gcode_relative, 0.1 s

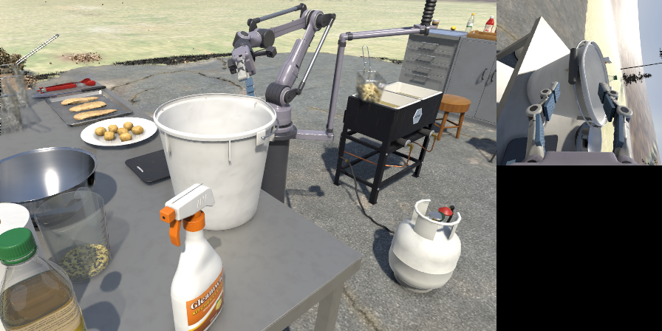R 379 -87 272, 92 17 -35, 39 -30 87, 64. Camera 1303 2 536, -87 -8 -48, -10 99 2

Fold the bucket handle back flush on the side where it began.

G91 G1 X5.8 Y1.4 Z-3.3
